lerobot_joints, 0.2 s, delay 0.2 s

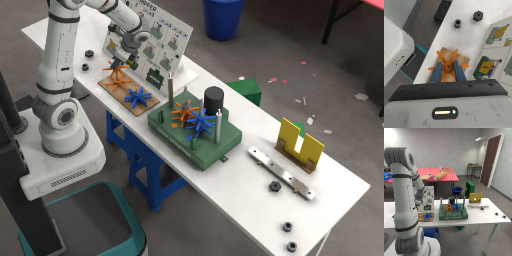R joints -19 16 128 36 56 40, 353 218 115, -37 40 -84, 73 68 0, 27. Torso joints 431. Base. Camera -46 -1087 1252, 33 57 -75, 87 -49 1
{"j1.pos": -19.0, "j2.pos": 16.2, "j3.pos": 127.7, "j4.pos": 36.4, "j5.pos": 56.5, "j6.pos": 40.2, "grip.pos": 24, "t1.pos": 430.8, "forward.pos": 0.0, "left.pos": 0.0, "turn_left.pos": 0.0}

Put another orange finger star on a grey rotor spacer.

{"j1.pos": -6.3, "j2.pos": 2.6, "j3.pos": 129.2, "j4.pos": 37.4, "j5.pos": 61.3, "j6.pos": 56.3, "grip.pos": 15, "t1.pos": 430.7, "forward.pos": 0.2, "left.pos": 0.0, "turn_left.pos": 0.0}
